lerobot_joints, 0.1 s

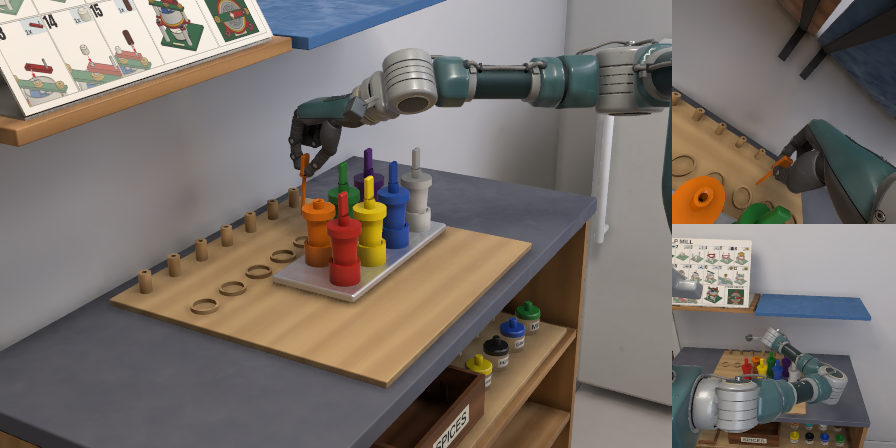R joints 61 49 -64 96 25 -55 57, 691 -202 140, 37 -1 -93, 93 -2 37, 0, tips 15 37 124, 16 56 125, 6 45 63, -10 42 56, -22 42 51. Torso joints 691. Base. Camera -54 961 613, 47 -79 -38, -86 -50 -2
{"j1.pos": 60.9, "j2.pos": 49.1, "j3.pos": -64.4, "j4.pos": 96.5, "j5.pos": 25.3, "j6.pos": -55.3, "j7.pos": 57.3, "grip.pos": 0, "thumb_x.pos": 15.5, "thumb_y.pos": 36.8, "thumb_z.pos": 124.1, "index_x.pos": 16.1, "index_y.pos": 55.8, "index_z.pos": 125.3, "middle_x.pos": 6.4, "middle_y.pos": 44.9, "middle_z.pos": 62.9, "ring_x.pos": -10.5, "ring_y.pos": 42.2, "ring_z.pos": 56.1, "little_x.pos": -22.0, "little_y.pos": 41.8, "little_z.pos": 50.9, "t1.pos": 691.4, "forward.pos": 0.0, "left.pos": 0.0, "turn_left.pos": 0.0}

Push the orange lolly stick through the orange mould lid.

{"j1.pos": 63.8, "j2.pos": 48.4, "j3.pos": -63.2, "j4.pos": 104.1, "j5.pos": 28.0, "j6.pos": -65.6, "j7.pos": 58.2, "grip.pos": 0, "thumb_x.pos": 16.3, "thumb_y.pos": 44.7, "thumb_z.pos": 121.9, "index_x.pos": 17.1, "index_y.pos": 48.8, "index_z.pos": 123.0, "middle_x.pos": 6.4, "middle_y.pos": 45.0, "middle_z.pos": 62.8, "ring_x.pos": -10.7, "ring_y.pos": 42.4, "ring_z.pos": 56.0, "little_x.pos": -21.6, "little_y.pos": 41.8, "little_z.pos": 50.8, "t1.pos": 691.5, "forward.pos": -0.1, "left.pos": 0.0, "turn_left.pos": 0.0}
